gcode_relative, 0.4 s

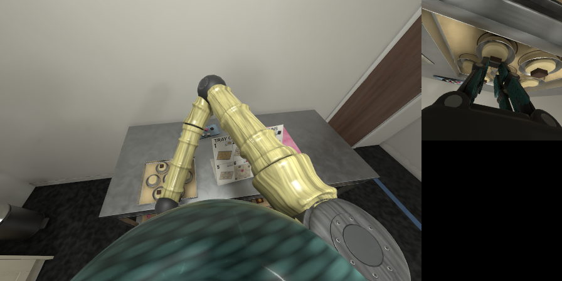R 471 51 869, 63 -12 -77, 20 98 1, 21. Base. Head -20 50. Camera 123 -27 1627, 60 -22 -77, -34 -94 0

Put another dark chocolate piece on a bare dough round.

G91 G1 X-0.8 Y0.2 Z-0.2 A0.0 B0.0 C0.0 S46.3
